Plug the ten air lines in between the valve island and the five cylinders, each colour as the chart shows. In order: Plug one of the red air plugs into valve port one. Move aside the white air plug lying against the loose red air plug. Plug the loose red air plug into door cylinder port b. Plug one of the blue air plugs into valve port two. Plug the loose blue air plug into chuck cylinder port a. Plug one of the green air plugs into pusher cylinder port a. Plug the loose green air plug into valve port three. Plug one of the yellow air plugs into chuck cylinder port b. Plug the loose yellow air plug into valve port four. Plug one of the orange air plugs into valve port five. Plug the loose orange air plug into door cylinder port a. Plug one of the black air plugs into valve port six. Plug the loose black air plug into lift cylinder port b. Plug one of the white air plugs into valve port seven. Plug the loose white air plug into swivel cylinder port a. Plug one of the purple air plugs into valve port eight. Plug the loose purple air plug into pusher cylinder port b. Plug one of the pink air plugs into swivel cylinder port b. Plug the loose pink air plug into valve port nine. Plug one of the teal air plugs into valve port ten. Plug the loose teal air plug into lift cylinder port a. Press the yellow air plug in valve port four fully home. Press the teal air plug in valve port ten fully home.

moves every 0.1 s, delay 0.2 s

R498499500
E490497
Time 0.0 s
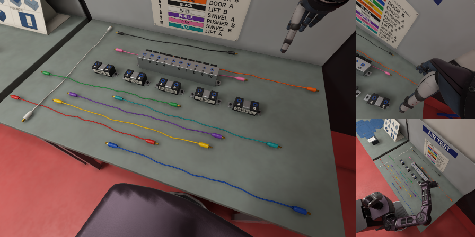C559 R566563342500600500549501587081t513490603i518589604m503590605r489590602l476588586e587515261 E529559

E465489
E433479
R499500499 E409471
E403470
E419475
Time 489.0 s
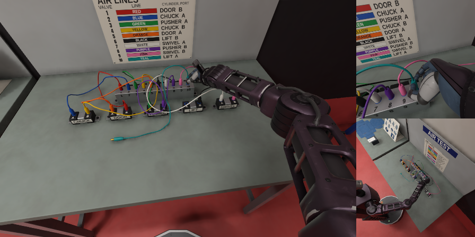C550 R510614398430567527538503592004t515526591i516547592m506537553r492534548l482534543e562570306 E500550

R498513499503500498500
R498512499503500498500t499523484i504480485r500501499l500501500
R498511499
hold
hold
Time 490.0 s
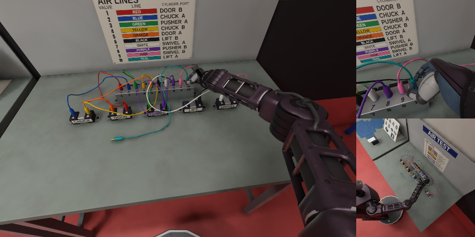C550 R510615398431566530539499592004t518526591i516547592m506538553r492536547l482535543e563572306 E500550

Rt498522484i505479483
R498497499500500500500
hold
R498498499
hold
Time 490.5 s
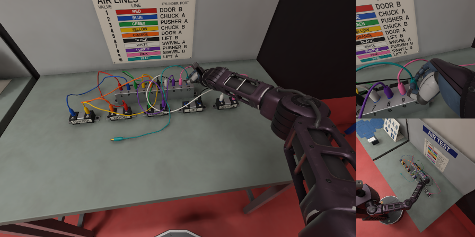C550 R510615397431567528538500593004t517527591i515548593m506538553r492536547l482535543e563571305 E500550

Rt499512493i503487492
Rt501500500i500499500
Rt501498500i500502500
Rt501495500i500504500
Rt500491500i499511499m500499502r500500501l500500501
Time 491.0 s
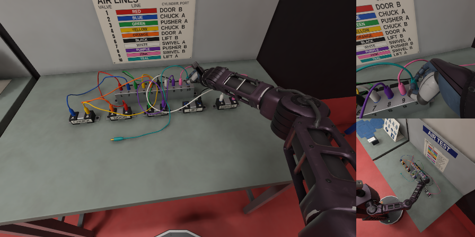C550 R509614397431567528538500593004t516526591i515548593m506538553r492536547l482535543e563571306 E500550

Rt499494500i499510499m500499506r500497503l500498504
Rt498499500i499506499m500499507r500498505l500499503
Ri500501499r500499503l501498504
R500499499499500500500m500500504r500500502l501499503
R500499500497500501500t499501499r500500502
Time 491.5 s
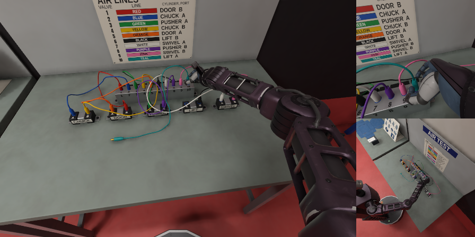C550 R509614397431567528538500593016t515519591i514559592m506536559r492534551l481534546e563571306 E500550

R499499501
Rr500500502l500500501
Rl500500501
Rr500500502
Rm500500501
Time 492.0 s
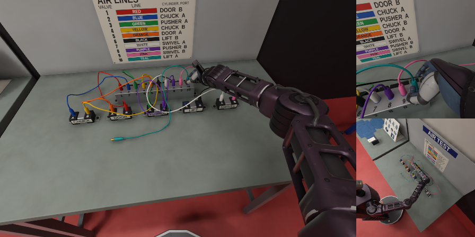C550 R509614398431567526538503593014t514521590i514558591m506536562r492534554l482533550e562570306 E500550

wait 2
R499498499
Rt500505500i500495500
hold
Ri500495500
Rt500501500i500495500
R499499499t500496500i501495500
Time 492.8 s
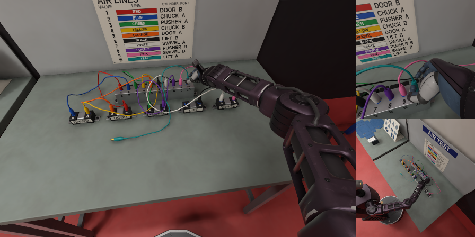C550 R509614398430567526538503593009t514524590i515554591m506536563r492534555l482533550e562570306 E500550

Rt500496500i501495500
Ri500495500
Ri500495500
Ri500495500
Rt500502500i500498499
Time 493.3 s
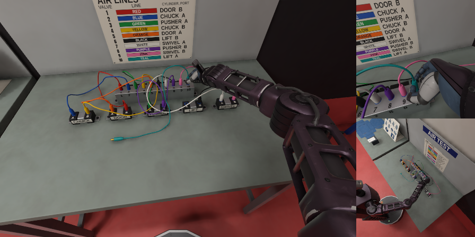C550 R509614398431567526538503593008t514521590i515547592m506536563r492534555l482533550e562570306 E500550

Rt501510497i502493495m500500498r500500499l500500499
Rt502517493i503487489m500500497r500500497l500500498
Rl501500498
Rt501517492i502483488m500500497l501500498
R500500498t502517491i503482487m500500497r500500498l501500498
